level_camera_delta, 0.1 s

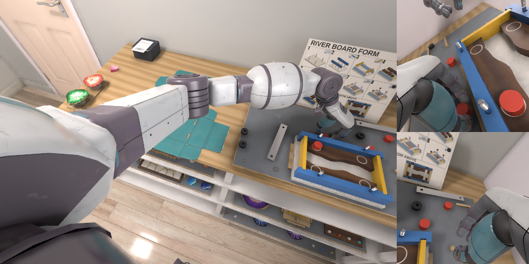R 678 530 289, 0 100 0, 74 0 67, 17, tips 21 39 154, 30 76 155, 5 76 154. L 508 637 443, 0 100 0, -95 0 31, 20, tips 22 -37 153, 30 -79 155, 6 -76 155. Base. Camera 675, 0 81 59, 100 0 0

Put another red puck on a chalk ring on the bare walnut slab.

R500500500500500500501t500500500i500500500m500501500 L501487500500500500485t501488497i499508498m500504498 B500500500
